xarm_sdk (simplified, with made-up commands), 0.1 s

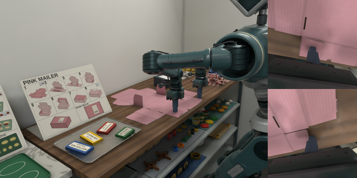R 384 -208 792, 0 -1 -100, -2 -100 1, 0. L 391 74 801, 0 0 -100, 0 -100 0, 0. Base. Camera -240 1124 1340, 63 -71 -32, -76 -65 -4
right.set_servo_cartesian([384.4, -207.9, 792.1, 179.7, 0.0, -1.0])
right.set_gripper_position(0)
left.set_servo_cartesian([390.9, 74.1, 801.0, 179.9, 0.0, 0.1])
left.set_gripper_position(0)
base.move(0.0, 0.0, 0.0)

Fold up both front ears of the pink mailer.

right.set_servo_cartesian([384.5, -197.3, 791.1, 180.1, 0.1, -0.8])
right.set_gripper_position(7)
left.set_servo_cartesian([390.9, 73.4, 795.4, 180.1, 0.2, 0.0])
left.set_gripper_position(7)
